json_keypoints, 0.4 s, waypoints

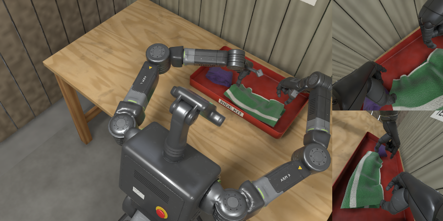R 683 -122 889, 0 0 -100, 37 93 0, 17, tips 15 23 124, 15 68 125, 7 43 74, -10 41 66, -22 39 59. L 664 69 889, 0 0 -100, -100 -4 0, 45, tips 15 -12 124, 15 -101 125, 7 -43 75, -10 -41 66, -21 -39 60. Base. Camera -311 -293 1968, 46 38 -80, 64 -77 0
{"right": {"points": [683.2, -122.5, 1009.2, 675.8, -139.8, 889.2, 689.8, -105.1, 889.2], "thumb": [15.1, 23.0, 124.3], "index": [15.1, 67.6, 125.3], "middle": [6.6, 43.2, 73.9], "ring": [-9.8, 40.6, 65.9], "little": [-21.6, 38.8, 59.0]}, "left": {"points": [664.8, 68.1, 1008.5, 631.7, 67.4, 888.6, 697.0, 69.7, 888.4], "thumb": [15.2, -11.8, 124.4], "index": [14.8, -101.1, 125.2], "middle": [6.6, -43.4, 74.7], "ring": [-9.8, -40.6, 65.5], "little": [-21.4, -39.2, 59.8]}, "base": [0.0, 0.0, 0.000]}

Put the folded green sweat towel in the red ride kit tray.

{"right": {"points": [690.2, -121.9, 983.1, 684.2, -134.8, 863.2, 694.8, -108.7, 863.1], "thumb": [15.2, 29.3, 124.3], "index": [15.7, 59.9, 125.4], "middle": [6.6, 43.9, 73.4], "ring": [-9.8, 39.9, 66.1], "little": [-21.2, 38.8, 58.3]}, "left": {"points": [670.2, 67.8, 982.6, 639.3, 66.9, 862.6, 701.3, 69.0, 862.6], "thumb": [15.2, -15.6, 124.4], "index": [14.8, -102.0, 125.2], "middle": [6.6, -43.4, 74.8], "ring": [-9.8, -40.9, 65.0], "little": [-21.2, -39.2, 59.9]}, "base": [-0.1, 0.0, 0.000]}
